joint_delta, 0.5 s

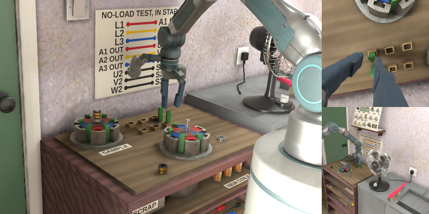R joints 21 54 79 0 46 18, 644 -238 99, 1 0 -100, 63 77 0, 29. Torso joints 305. Camera -204 929 604, 56 -75 -34, -79 -61 6

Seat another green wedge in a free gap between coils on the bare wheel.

R501534488498486495471
